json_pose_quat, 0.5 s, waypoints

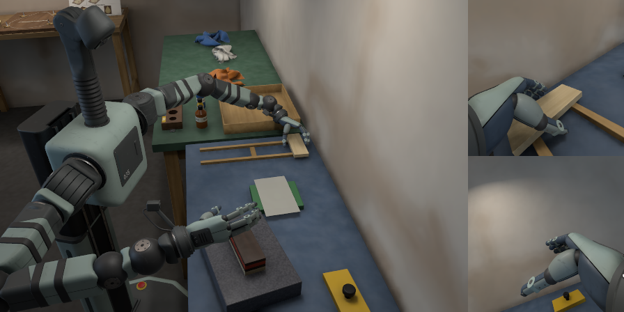R 504 -240 314, 36 92 -13, 87 -28 42, 81, tips 13 -10 103, 18 89 104, 3 90 105, -11 90 102. L 571 477 29, 19 -64 -75, -98 -3 -22, 73, tips 13 4 104, 18 -82 105, 3 -82 105, -11 -83 102. Base. Camera 663 -839 874, -21 80 -57, 97 23 -3
{"right": {"position": [0.504, -0.240, 0.314], "rotation": [0.245, -0.516, -0.548, -0.611], "gripper": 0.081, "thumb": [0.013, -0.010, 0.103], "index": [0.018, 0.089, 0.104], "middle": [0.003, 0.090, 0.105], "ring": [-0.011, 0.090, 0.102]}, "left": {"position": [0.571, 0.477, 0.029], "rotation": [0.164, 0.646, -0.675, 0.317], "gripper": 0.073, "thumb": [0.013, 0.004, 0.104], "index": [0.018, -0.082, 0.105], "middle": [0.003, -0.082, 0.105], "ring": [-0.011, -0.083, 0.102]}, "base": [0.000, 0.000, 0.000]}

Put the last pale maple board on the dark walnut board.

{"left": {"gripper": 0.056, "thumb": [0.015, -0.014, 0.105], "ring": [-0.011, -0.072, 0.102]}}
